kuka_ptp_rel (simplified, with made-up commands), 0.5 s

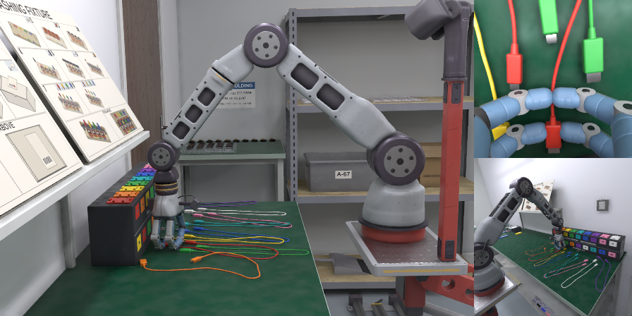R joints 3 43 98 1 40 -80, 864 -25 -3, -2 1 -100, 23 97 0, 0, tips 18 -7 131, 18 7 131, -18 13 130, -18 -14 130. Torso joints 403. Base. Camera 656 1373 476, 2 -99 -17, -100 -1 -2

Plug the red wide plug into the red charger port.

PTP_REL {A1 -0.18, A2 -3.33, A3 2.93, A4 -0.12, A5 -0.01, A6 -1.78}
SET_thumb({thumb_x 0.0, thumb_y 8.4, thumb_z -7.7})
SET_index({index_x 0.0, index_y -11.6, index_z -12.2})
SET_middle({middle_x 0.0, middle_y -11.5, middle_z -10.2})
SET_ring({ring_x 0.0, ring_y 11.0, ring_z -10.1})
